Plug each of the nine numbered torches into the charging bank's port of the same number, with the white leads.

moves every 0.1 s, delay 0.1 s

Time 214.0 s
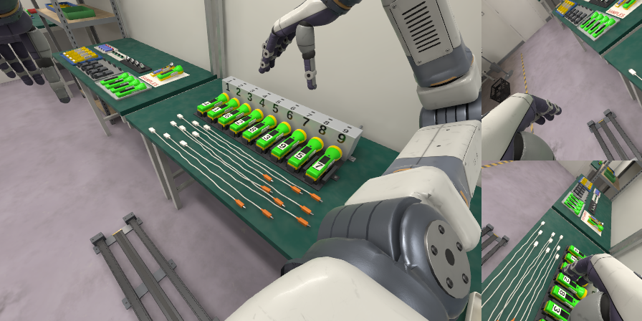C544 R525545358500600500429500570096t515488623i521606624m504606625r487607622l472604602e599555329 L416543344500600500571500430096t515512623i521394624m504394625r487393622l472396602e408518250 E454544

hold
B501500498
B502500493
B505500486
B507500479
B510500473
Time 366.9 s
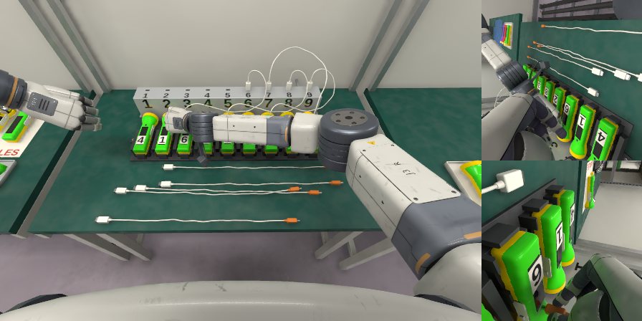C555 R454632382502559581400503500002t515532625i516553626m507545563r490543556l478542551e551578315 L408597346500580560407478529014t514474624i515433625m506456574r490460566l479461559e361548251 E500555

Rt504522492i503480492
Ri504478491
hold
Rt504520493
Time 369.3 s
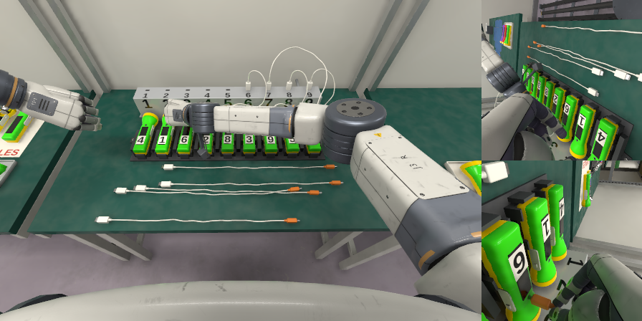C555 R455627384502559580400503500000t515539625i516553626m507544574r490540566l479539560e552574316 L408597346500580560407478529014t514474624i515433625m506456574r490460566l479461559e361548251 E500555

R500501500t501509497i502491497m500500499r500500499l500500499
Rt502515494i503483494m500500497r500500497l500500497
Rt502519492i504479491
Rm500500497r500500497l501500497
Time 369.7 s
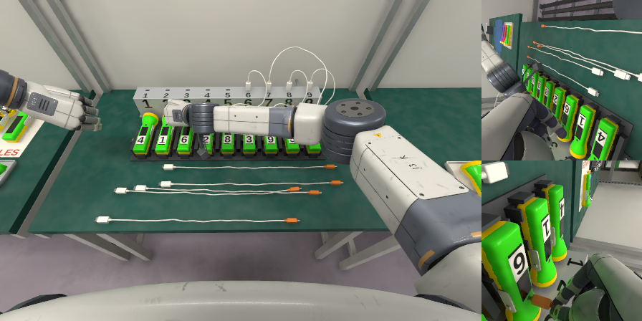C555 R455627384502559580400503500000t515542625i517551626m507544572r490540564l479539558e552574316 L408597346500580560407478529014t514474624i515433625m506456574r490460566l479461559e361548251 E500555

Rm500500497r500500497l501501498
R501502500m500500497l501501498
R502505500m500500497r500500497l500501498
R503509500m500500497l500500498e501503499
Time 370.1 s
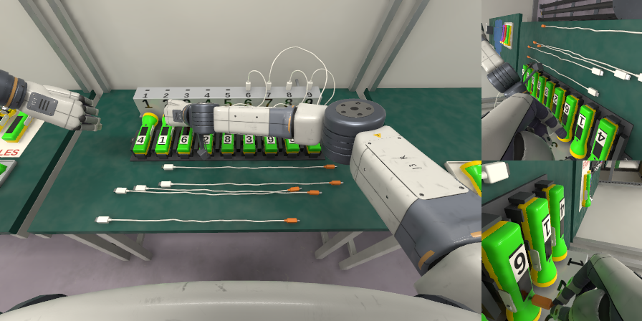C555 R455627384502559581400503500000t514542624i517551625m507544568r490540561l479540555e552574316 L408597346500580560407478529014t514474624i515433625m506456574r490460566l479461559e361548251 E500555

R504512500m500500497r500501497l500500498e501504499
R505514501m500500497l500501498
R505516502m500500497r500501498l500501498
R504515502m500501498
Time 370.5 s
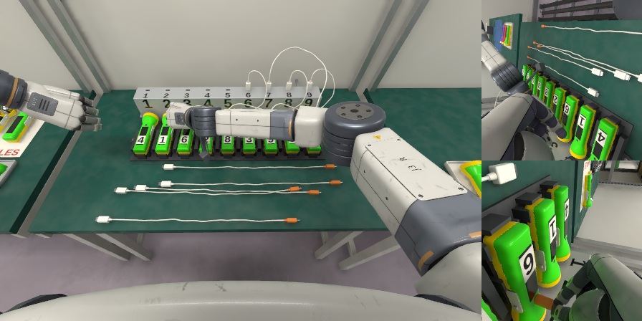C555 R456629384501559581400502500000t514542624i517551625m507544565r490541558l479540553e552575316 L408597346500580560407478529014t514474624i515433625m506456574r490460566l479461559e360548251 E500555

Rm500501498r499501499l500501499
hold
Rr499501499
Rr500501499
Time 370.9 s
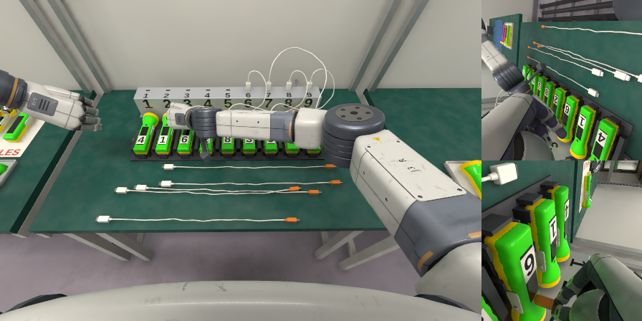C555 R456629384501558581400502499000t513543624i517551625m507545563r490542557l478542551e552576317 L408596346500580560407478529014t514474624i515433625m506456574r490460566l479461559e360548252 E500555

R505514503
R504513503t504516493
R503509502499501499500t503510496i502489496m500499503r500500502l501499501 L501502503
R501504501t502497499i500502499m500498507r500498506l501499503 L503503503498501501500
R501501501500500500500t502488500i499512500m500500508l501498507 L505504504497502503500
R500499500t502487501i498514500m500501507r500498508l501498506 L508504504496504504500
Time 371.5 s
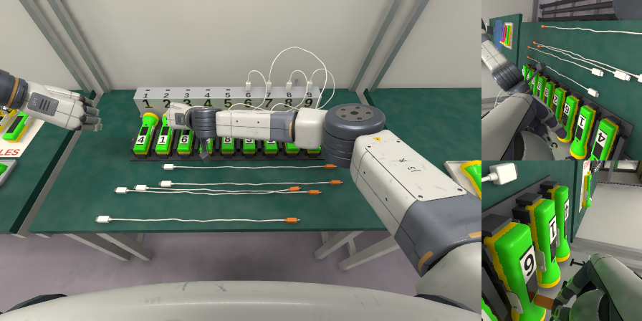C555 R456629384501558581400502500000t513542624i517551625m507544565r490542558l479541552e552576316 L408597346500580559407478530014t514474624i515433625m506456574r490460566l479461559e361548252 E500555

R500496495t501488501i498514500m500500502 L511504504495505505500
R500492489t500495501i499510500m500500502r500499503l500499502 L514505503494506506500
R503485480500499499500t500499500m500500502r500500501l500500502 L516507504493507507500
R509480473498498498500 L518508504492508508500
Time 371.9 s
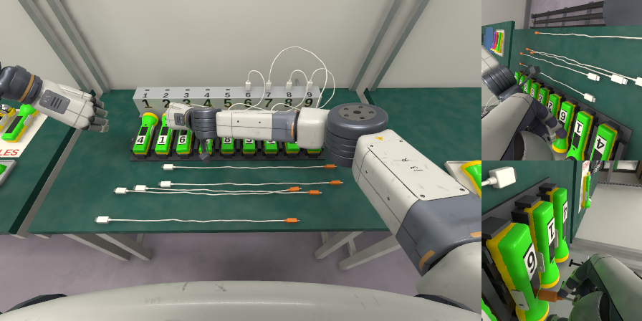C555 R456628381501558581400502500012t515529625i515567625m507544571r490540565l479539558e554576316 L412599347498584554411474537014t514474624i515433625m506456574r490460566l479461559e362547258 E500555

R526480473495495494500i500499500 L518508504491509508500e512491532
R544483480491492491500i500496500m499499501 L518508504491509509500
R556488487489490489500e545439505 L518507505492508509500
R559490490487489488500i500496500e539434501 L519508505492508508500
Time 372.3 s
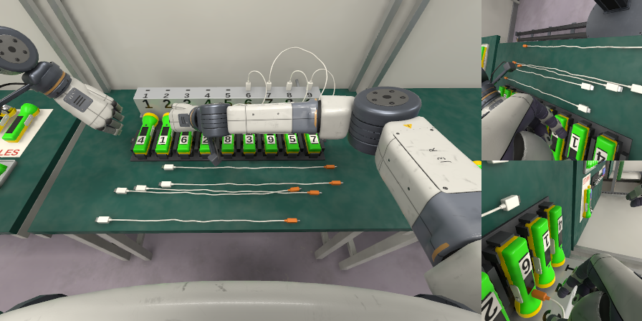C555 R465621372500563578401508493012t515529624i515568625m507544573r490540566l479539560e566566318 L419602348494589545419469550014t514474624i515433625m506456574r490460566l479461559e367545271 E500555

R559491491487489487500e532432496 L519508505492508508500e510496518
R559490492487489488500e531447491 L518508504492508508500e519496531
R560491493487489488500e536469487 L517509504491508508500e522495533
R559491493487489488500 L517508505491509508500e523496531
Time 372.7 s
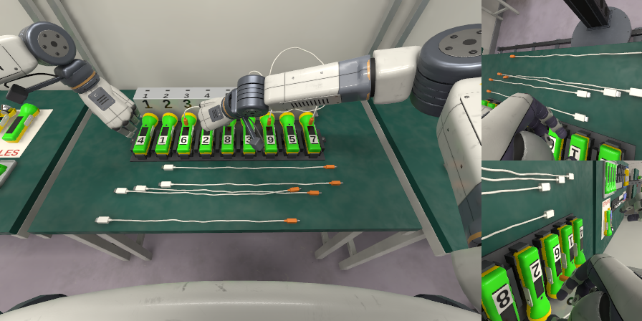C555 R484618367500573568404520478010t515529624i515565625m506543574r490540566l479539560e580543317 L425605349489592538427467560014t514474624i515433625m506456574r490460566l479461559e373544282 E500555

R559491492487488488500 L517508505492509508500
R558490492487488488500 L516508504492508509500
R557491492487488488500 L515509503492508509500
R555493492487489487500e520496489 L514509503492508508500
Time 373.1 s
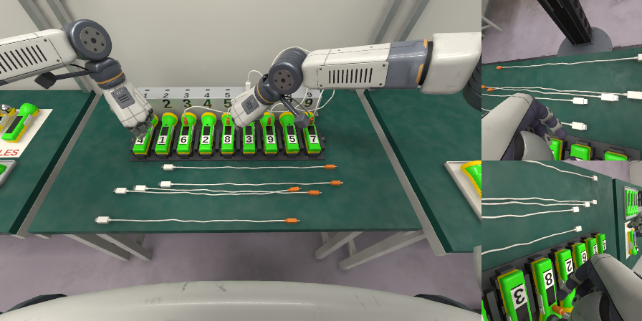C555 R510614363503584554414530458010t515529624i515565625m506543574r490540566l479539560e594540311 L431608351482594528440467573014t514474624i515433625m506456574r490460566l479461559e382542294 E500555

R553495493487489487500 L513509504492508508500
R550496494487489487500 L513508504491508508500
R546498494487488487500 L512509503491509508500
R542500495487488487500e499497500 L512509503492509508500
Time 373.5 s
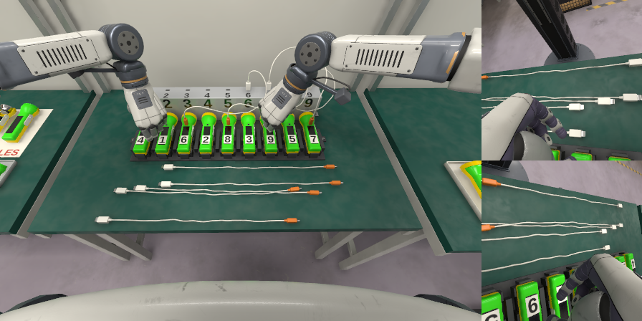C555 R530612359510591540428535440010t515529624i515565625m506543574r490540566l479539560e601539307 L437612352473594519452470582014t514474624i515433625m506456574r490460566l479461559e393543303 E500555

R538501496487489487500e494497503 L510509503492508508500
R534503497488489487500e490496505 L510509502492508508500
R531505497488489487500 L509509502492508508500
R528507497488489487500 L509509502492509509500
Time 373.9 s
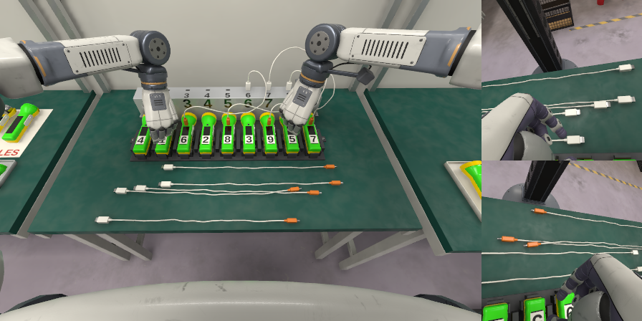C555 R546613356520594527444534424010t515529624i515565625m506543574r490540566l479539560e600538308 L440615352465593512465475590014t514474624i515433625m506456574r490460566l479461559e404545311 E500555

R524509497487488487500 L508509503492508509500
R523510497487488487500 L508509502492508508500
R521510498488489488500 L508509502492508508500
R521510497488489488500 L508509502492509508500
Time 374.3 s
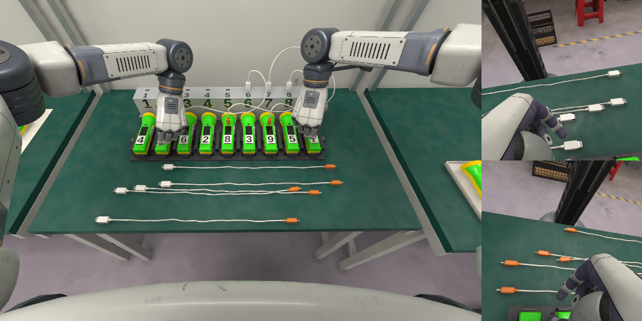C555 R555615355531594517460529413010t515529624i515565625m506543574r490540566l479539560e593540311 L443618353457590507477481595014t514474624i515433625m506456574r490460566l479461559e415548316 E500555

R521510497488489488500 L508511502492509508500
R521512497488488487500e479509509 L507514502492508508500e533512508
R519514498488488487500e477511509 L506520501492508508500
R516518498488489487500e477515507 L504523500493507507500
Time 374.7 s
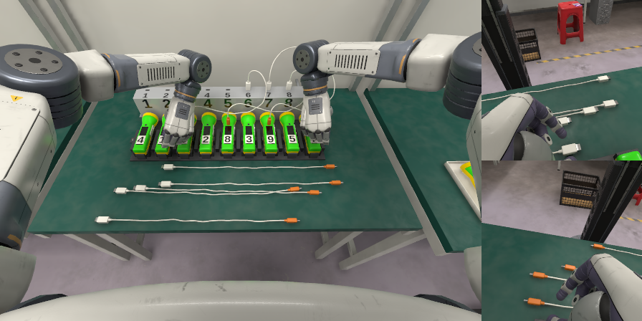C555 R565620353545589506480517403010t515529624i515565625m506543574r490540566l479539560e587544314 L446622354447585503491491599014t514474624i515433625m506456574r490460566l479461559e427552319 E500555

R511525498489490489500 L502525500495506506500
R505530499491491490500 L501522500496504505500
R501527500494493493500 L500516500497503503500
R499519500496496495500 L500510500
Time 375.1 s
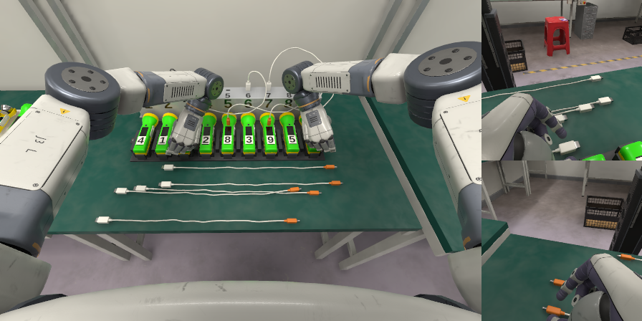C555 R571629352558582500496504400010t515529624i515565625m506543574r490540566l479539560e577553318 L447632354440580500499499600014t514474624i515433625m506456574r490460566l479461559e438560320 E500555

R500509500498498498500 L500505500
hold
hold
hold
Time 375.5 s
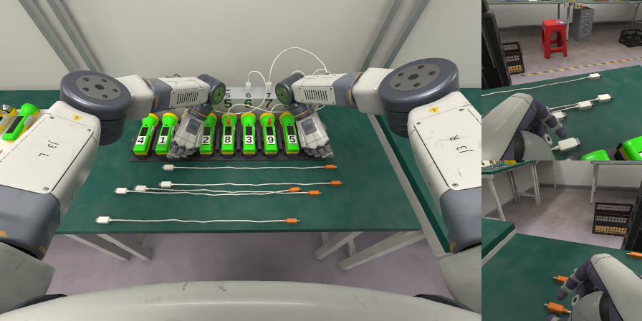C555 R571634352561579500500500400010t515529624i515565625m506543574r490540566l479539560e573558318 L447634354439579500501500600014t514474624i515433625m506456574r490460566l479461559e440563320 E500555

R501500498500499500500 L498500498500502500500
R503501495500498500500 L496500495500505501500
R506502489500496500500 L493501491500509501500
R508505485500495501500e516491497 L490502487500513501500
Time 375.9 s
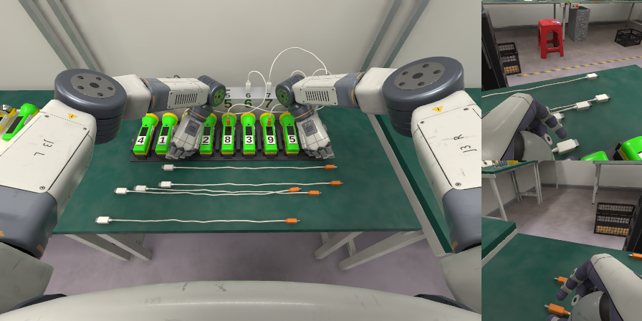C555 R572634351561579501502500400010t515529624i515565625m506543574r490540566l479539560e574557318 L446635352439579503505500600014t514474624i515433625m506456574r490460566l479461559e438562320 E500555

R508511485500493501500i501500500e514494497 L488505483500516500500
R507517487500493500500e509499497 L488509483500518500500
R504522492500494500500 L491519488500516500500
R502522497500496500500i499500500 L496526495500513500500
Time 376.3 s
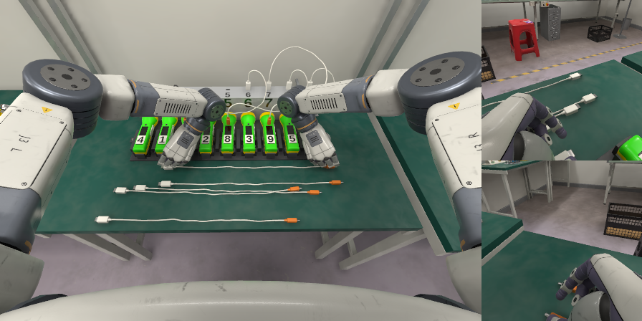C555 R574638346560579507511500401010t515529624i516565625m506543574r490540566l479539560e579555317 L442636347440578516526500596014t514474624i515433625m506456574r490460566l479461559e430558319 E500555

R501520500 L500528498500507500500e508513500
R500516500 L501523500
R499512500500501500500 L501513499500496500500
R499508500500502500500 L502506498500491500500
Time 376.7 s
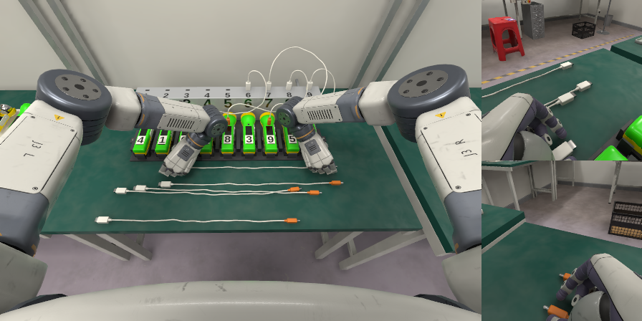C555 R575645345560579508513500401010t515529624i515565625m506543574r490540566l479539560e578559317 L441646346442578522535500594014t514474624i515433625m506456574r490460566l479461559e431562319 E500555

R499505499500505500500 L503501498500486500500
R499502499500507500500 L503501498500483500500
R499501499500508501500 L503501498500483500500t500499500
R499501499500507501500t499506500i500495500 L503501498500484500500t500494499i500504500
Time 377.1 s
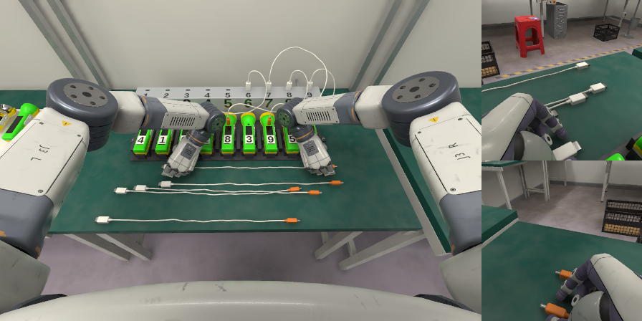C555 R574647345561579504506500400011t516529625i515565625m506543574r490540566l479539560e577562317 L442647345439578510516500599015t515475625i515433625m506456574r490460566l479461559e433566319 E500555

R499501499500505500500t499506500 L502501499500488500500
R500501499500503500500i500495500 L501501499499493500500t499494499i500504500
R500501499500502500500t499507499i501495500 L501500499500497500500t499496500i500504500
Rt499507499i501495500 Li500504500
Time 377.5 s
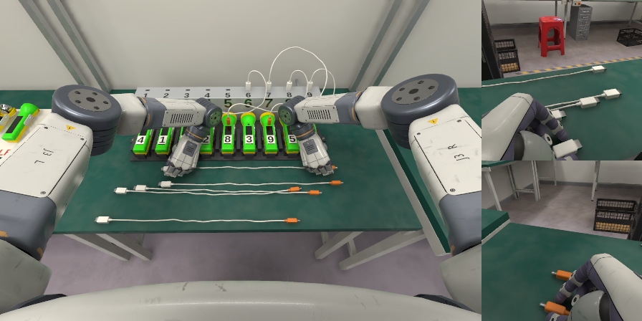C555 R574647345560580500500501400005t516532625i516560626m506543574r490540566l479539560e577563317 L443647345438578501502500600009t516470624i516437625m506457574r490460566l479461559e433568318 E500555

Rt499507499i501495500 L500500500t499497500i500504500
Rt499504499i500497499
Rt500509497i501492497m500500498r500501498l500500498 Lt500495499i501504499m500500499r500500499
Rt500513495i502488495m501500497r500500497 Lt500490497i501509497m500500497r500500497l500499498
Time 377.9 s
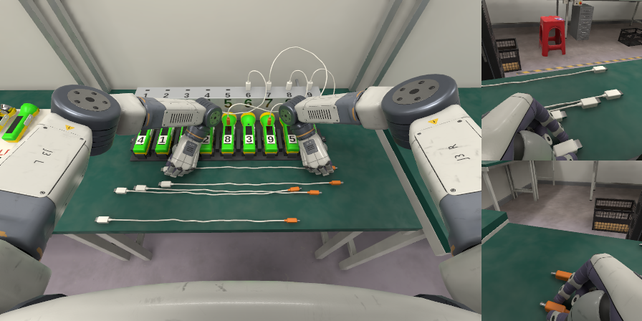C555 R574647345561580500499501400002t516534625i516558626m506543574r490540566l479539560e577563317 L443647344438578501501500600007t516469625i515439626m506457574r490460566l479461559e433568318 E500555

Rt500515495i502488495l501500497 Lt500489496i501510496l501500497
R500498500t501518493i503485493m500500497r500500497 L500497500500499499500t500493498i501506498m500500497r500500497
R500494499501501501500t501519493i503484493m500500497r500500497l501500497 L500491500501499498500t500493498i501506498m500500497r500500497l501499498
R500485500502502502500t501516495i502486495m500500497 L500480501503497497500m500500497r500500497l500500498e486481501
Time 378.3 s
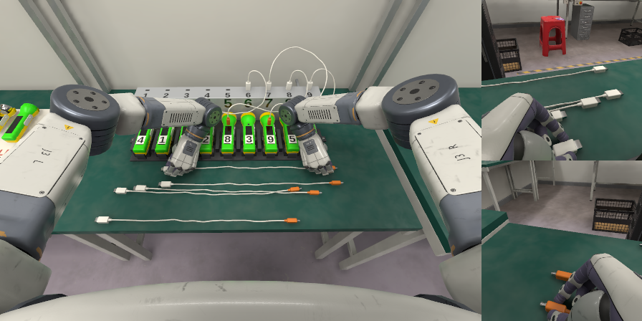C555 R574647344560580500499501400000t516535624i517557625m506544570r490540562l479539557e577563316 L443646344438579501501499600005t516468624i516440625m507456571r490460563l479461556e433568318 E500555

R501475500504504504500t501509497i501491497m500500497r500500497l500500498 L500467501505495495500m500500497r500500497l500500498e478471501
R501466501506506506500t501507498i500492498m500500497l500500498e523469496 L503457504508492492500m500500497r500500497l500500498e473464500
R500460502508508508500m500500497r500501497l500500498e529464493 L507451508511490490500
R499458504509510510500m500500497l500501498 L512451512512488489500m500500497r500499497l500499498
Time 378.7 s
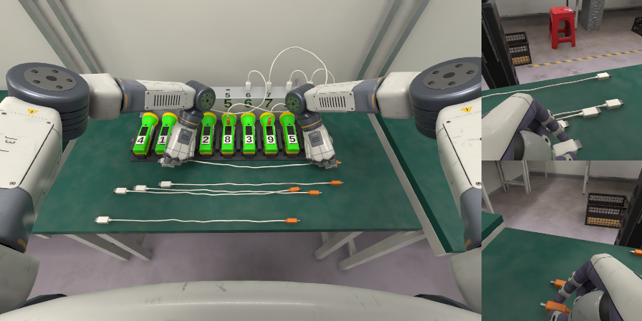C555 R574637345556583502493507400000t516535624i516558626m506544567r490540559l479539554e583556315 L444634346445583503493492599005t515468624i516440625m507456567r491460560l479461554e425558318 E500555

R499462505510510511500l500501498 L514454514512488488500m500500497
R499466506510511511500 L516457516512488488500t501492498i501508498m500500497
R500469506510511510500m500501498r499501499l500501499 L516458516513488488500t501493498i501507498m500499498r499499499l500499499
R499470506510511510500e524480485 L516459516513488488500e486476493
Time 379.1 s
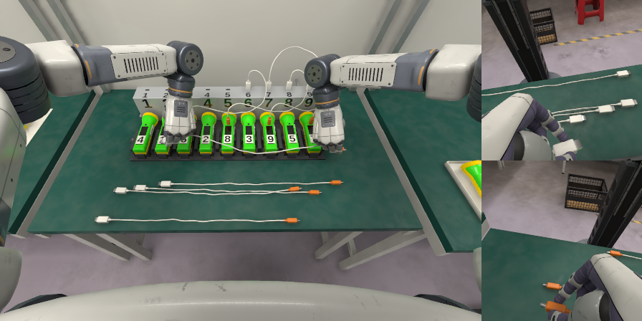C555 R573622347544590507477518404001t516535624i516558626m507544564r490541557l479540552e595544311 L450616351458590510475478594005t515468624i516440625m507456564r491459557l479460552e416547316 E500555

R499470506511510510500 L516460515513488488500r499499499l500499499
R498470506511510511500r500502499 L517463516512488488500
R499471506510511511500 L517467516512488488500
R499474507510511511500 L519471518513488488500
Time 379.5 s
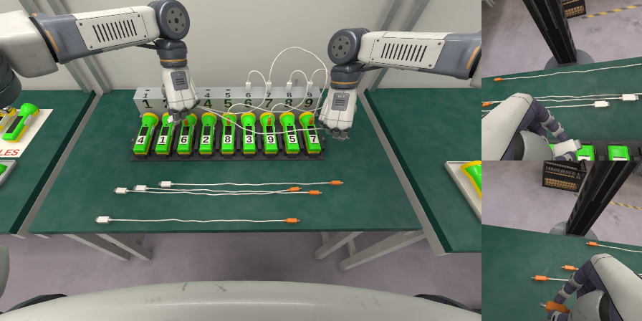C555 R572611349533593515461527412001t516535624i516558626m507545563r490542556l478541551e605537304 L457601358470593520456468584005t516468624i516440625m507455563r490458556l478459551e411539313 E500555

R499477508510510510500 L519476518513488488500
R498480509511510510500e517492484 L520480519513488488500e493492495
R497483510511510511500 L521485520513488488500e495493496
R498488511510510511500 L522490520513489488500
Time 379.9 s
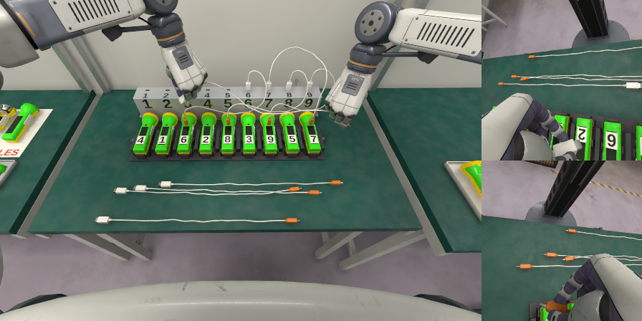C555 R571602353522594524445533423001t516535624i516558626m507545563r490543556l478541551e612534298 L465592365481593532437463569005t516468624i516440625m507455563r490458556l478459551e407536311 E500555

R498491513510511511500 L524495521513489488500t501491498i501509497r500499500
R498495514511511510500 L525498522513489488500t502489497i502510496
R497499514511510510500 L525501523513488487500t502487497i502512496m500500499r500499499
R497503514511510511500 L524503522513488487500t502486495i502513495
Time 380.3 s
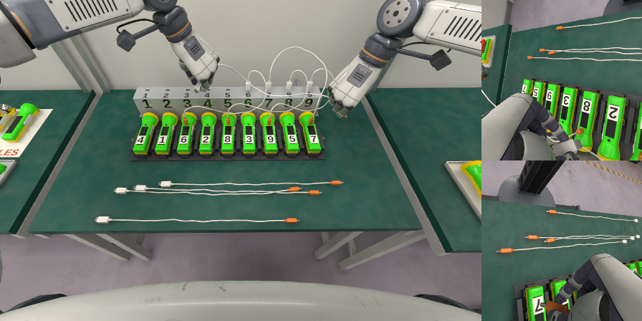C555 R570599358513593535430534437001t516535624i516558626m507545563r490543556l478541551e618535292 L475589374490589545422464552005t516468624i516441625m507455563r490458556l478459551e407536311 E500555

R497505515511510511500 L524505523513488488500t502484495i503515495
R497508517511510511500t502509497i502491496 L523507526513488488500i503516494
R497509518511510510500t502508498i502492497 L521511530513489488500e505511504
R497510518511511511500i501492497 L517515535513489488500e507514505
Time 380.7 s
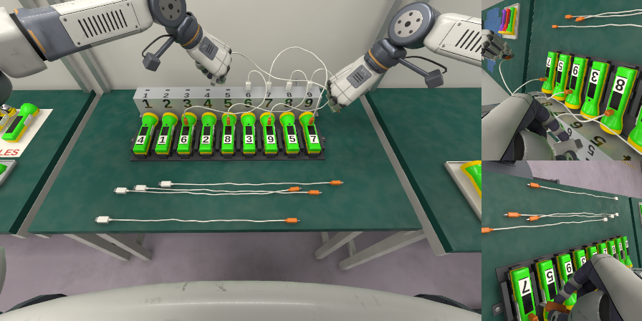C555 R568601365506588547418531452001t516535624i516557625m507545563r490543556l478541551e622539288 L485591384495581558410471532004t516467624i517440625m507455562r490457556l478458551e407539312 E500555

R496510517511511511500 L513521540514488488500e509519506
R494511516511510511500t501509497i501491497 L510525542513488488500e512524507
R492511516511510510500t501511496i502489496 L507530542513489489500e515525508
R486514514510510510500t501513496i502488496e503514497 L505534535511491490500
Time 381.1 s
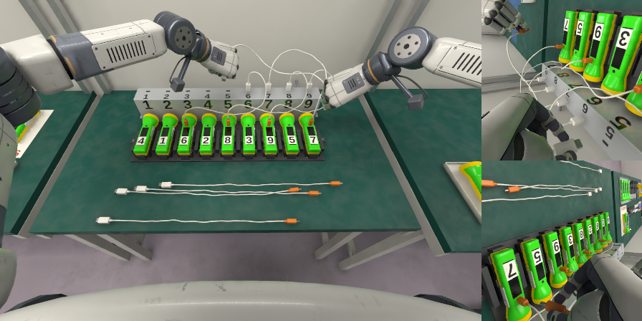C555 R567605371502582557409526467001t517535625i516557625m507545563r490543556l478541551e625544286 L490598398497572569403481516004t516467624i516441625m507455562r490457556l478458551e411547314 E500555

R479516512511510511500t501511497i502489497l500501499e500512501 L503536526509492492500
R470518510511510511500t500508498i501492498e496508506 L501532515506495495500
R462522506510510510500t501510497i502490496e490505513 L499526508504497497500
R463522504509509509500t501512496i502488495 L499516504503498498500t502487496i502514495
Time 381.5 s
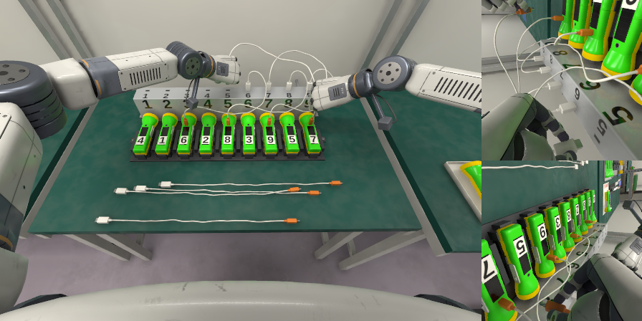C555 R557611377500572569402515485001t516535624i516557626m507545563r490543556l478542551e625547286 L491611409497563577400492503004t516467624i516441625m507455562r490457556l478458551e416555316 E500555

R471519503507506507500t501514496i502486495 L500507502t501492498i500509497
R482517503505504505500t501515495i502485494e490501512 Lt501494499i500507498
R487515503504504504500t501513495i502487495e490503511 Le501497500
R489519503504504504500t501508497i501492497e494516507 Lt501493498e500502500
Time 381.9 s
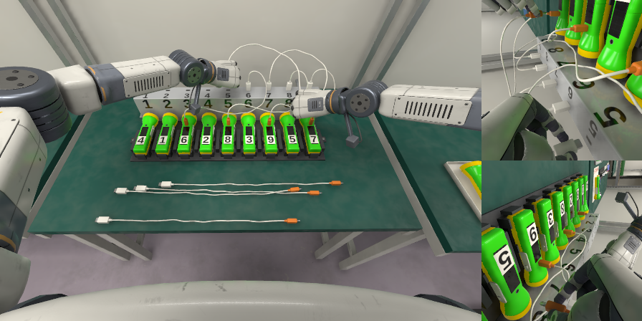C555 R547619379500566575400507494000t516535624i516557625m507545563r490543556l478542551e621548291 L491614410497562578400493502006t517468624i516440625m507455562r490457556l478458551e417558316 E500555

R491525505504503504500t501508498 Li501507498
R497524506504503503500
R501519505503503502500
R502510503
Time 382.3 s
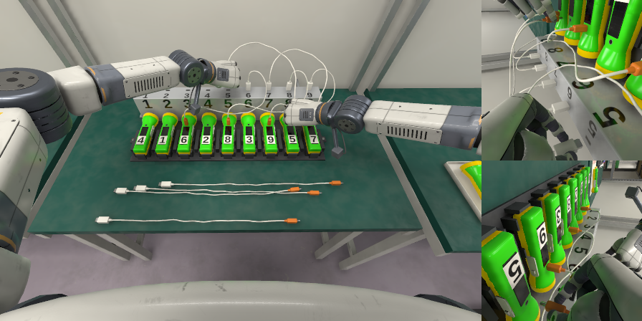C555 R544627381501562578400503499001t516535625i516557625m507545563r490543556l478542551e619558292 L491614410497562578400493502005t517468624i516440625m507455562r490457556l478458551e417558316 E500555

hold
R499500500
hold
hold
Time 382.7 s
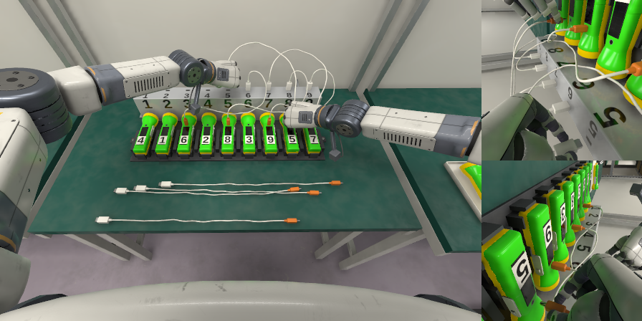C555 R544628382501561579400502500001t517535625i516557625m507545563r490543556l478542551e619563291 L491614410497562578400493502005t517468624i516440625m507455562r490457556l478458551e417558316 E500555

R501501500501500500500 L500502500501501500500
R501503499502500500500 L500504500502501500500
R500505499503500500500 L499506500503501500500
R500506499504500499500 L499507500504501500500
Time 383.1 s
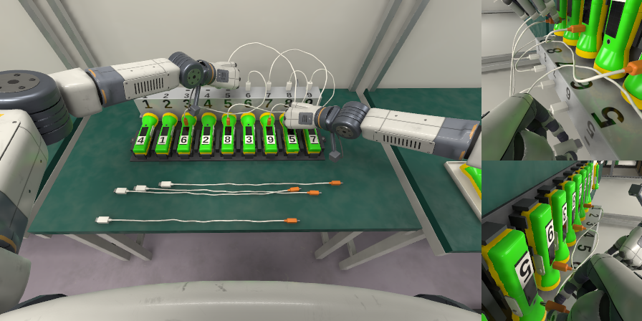C555 R545629382501560580400502500001t517535625i516557625m507545563r490543556l478542551e619565291 L491615410498561579400493502005t517468624i516440625m507455562r490457556l478458551e416559316 E500555

R501507500 L499508500
R501507500 L500508500
R500505501 L500506500500500499500
R500504500500500501500 L499504500499500499500
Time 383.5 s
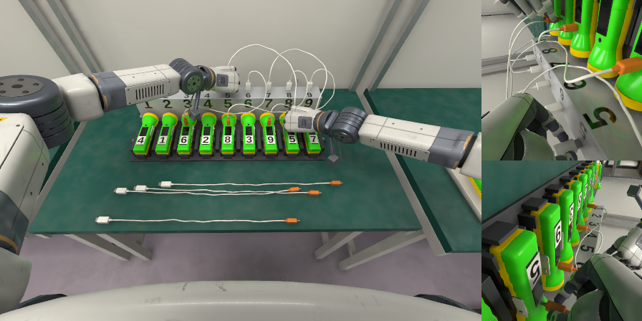C555 R545631382502558582400503500001t517535625i516557625m507545563r490543556l478542551e620570289 L491617410498558581400493503005t517468624i516440625m507455562r490457556l478458551e416561315 E500555

R501503501499500502500 L498503502495499499500t500493498i501508497
R502504501t501510497i502490497 L498503504493499499500t501491498i502510497
Rt501512496i502489496 L499504502498499499500t501489497i502512496
R501504501499500500500t501514495i502487495 L498505499507499500500t501487496i502513495
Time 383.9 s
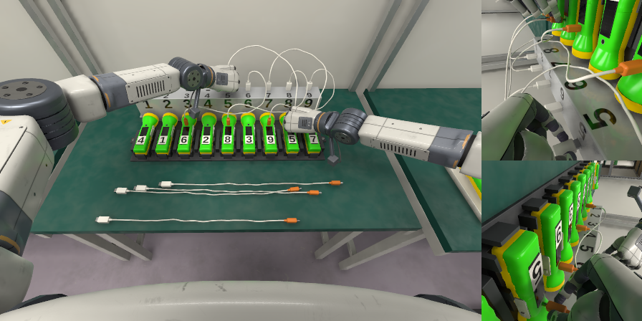C555 R545632382501558582400501500001t516535625i516557625m507545563r490543556l478542551e619569289 L491617411499562578400495502005t516468624i516440625m507455562r490457556l478458551e417562316 E500555

Rt502515495i502485494 L499506497t502486495i502515494e496491500
Rt502517494i503483493 L500504499501501500500t503484495i503517494e502489503
Ri503482493 L500503502496501500500e505491503
hold
